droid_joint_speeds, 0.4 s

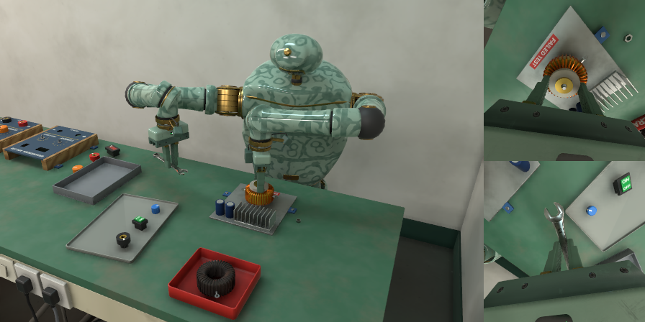R joints 136 73 -92 117 -123 130 -52, 499 -353 131, 0 0 -100, 77 -63 0, 13. L joints 127 -1 -92 95 -110 104 -12, 475 -86 72, -1 -1 -100, 97 26 -1, 55. Torso joints 73. Base. Camera 1545 43 694, -88 -15 -45, -17 99 0

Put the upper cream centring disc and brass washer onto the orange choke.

[0.00, 0.00, 0.00, 0.00, 0.00, 0.00, 0.00, 1.00, -0.01, 0.01, 0.00, 0.00, 0.00, 0.00, 0.00, 0.59, 0.000, 0.000, 0.000, 0.000]
